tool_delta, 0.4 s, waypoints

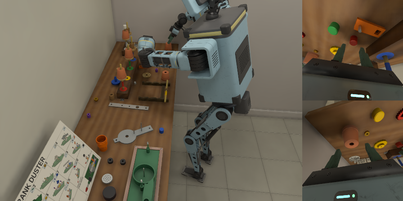R 132 971 1896, -47 88 5, -12 0 -99, 74. L -52 1004 1670, -5 91 41, -99 0 -14, 43. Base. Camera 1877, -1 65 76, 100 2 0

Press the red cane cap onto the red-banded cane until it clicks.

R500500500 L500500502500500500500 B500500500
